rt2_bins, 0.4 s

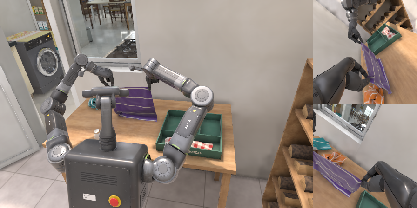R 625 -45 1020, 11 15 -98, 99 9 12, 0, tips 13 41 125, 17 50 125, 7 45 63, -10 43 56, -22 41 51. L 624 201 1016, 20 -12 -97, -13 98 -14, 0, tips 16 -40 123, 17 -54 124, 7 -45 63, -10 -43 56, -22 -42 51. Base. Camera -451 -347 1605, 82 21 -53, 20 -98 -6

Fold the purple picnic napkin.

0 105 128 107 124 133 128 255 128 128 128 128 128 128 128 128 128 128 128 128 128 128 128 105 128 106 135 136 126 255 128 128 128 128 128 128 128 128 128 128 128 128 128 128 128 128 128 128
